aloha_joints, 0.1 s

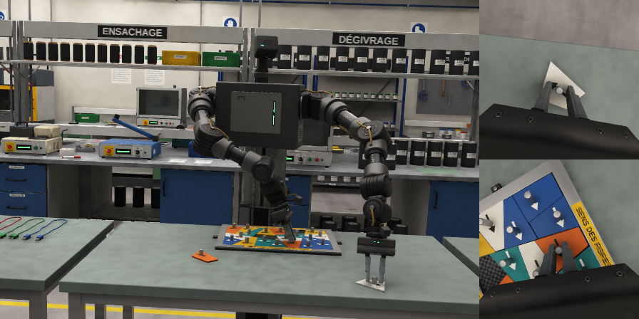R joints 69 -18 -114 74 -43 -16 -91, 374 214 32, 2 41 -91, 100 -5 0, 12. L joints 74 40 -122 49 -26 6 -63, 668 514 23, 41 2 -91, 6 -100 0, 28. Torso joints 893. Base. Camera 2239 487 581, -96 -25 -14, -26 97 4
[1.298, 0.703, -2.138, 0.852, -0.451, 0.113, -1.108, 0.26, 1.204, -0.306, -1.984, 1.299, -0.755, -0.276, -1.584, 0.11, 0.893, 0.000, 0.000, 0.000]

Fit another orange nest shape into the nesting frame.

[1.297, 0.702, -2.138, 0.849, -0.451, 0.116, -1.109, 0.00, 1.204, -0.307, -1.985, 1.297, -0.755, -0.275, -1.584, 0.26, 0.893, 0.000, 0.000, 0.000]
